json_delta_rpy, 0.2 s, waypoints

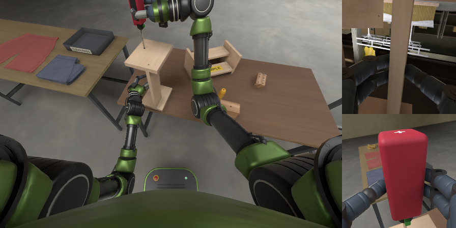R 671 127 492, 57 81 -16, 81 -58 -1, 35, tips 0 -21 142, 12 30 148, -12 30 148. L 659 137 168, 88 -47 0, 47 88 1, 12, tips 0 14 144, 12 -16 146, -12 -16 146. Base. Head 0 60. Camera 96 -1 701, 50 0 -87, 0 -100 0

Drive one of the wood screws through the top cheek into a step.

{"right": {"position": {"x": 2.1, "y": -1.0, "z": 1.7}, "rotation": {"roll": -0.8, "pitch": 1.7, "yaw": -1.1}, "grip": 0.16, "thumb": {"thumb_x": 0.0, "thumb_y": 29.7, "thumb_z": -13.5}, "index": {"index_x": 0.0, "index_y": -34.0, "index_z": -13.1}, "middle": {"middle_x": 0.0, "middle_y": -34.5, "middle_z": -13.7}}, "left": {"position": {"x": 2.3, "y": 0.8, "z": -0.3}, "rotation": {"roll": -0.3, "pitch": 0.3, "yaw": 0.6}, "grip": 0.00, "thumb": {"thumb_x": 0.0, "thumb_y": -18.9, "thumb_z": -9.0}, "index": {"index_x": 0.0, "index_y": 14.8, "index_z": -5.7}, "middle": {"middle_x": 0.0, "middle_y": 14.7, "middle_z": -5.2}}, "base": {"forward": 0.4, "left": 0.7, "turn_left": 0.0}, "head": {"pan": -0.2, "tilt": 0.0}}
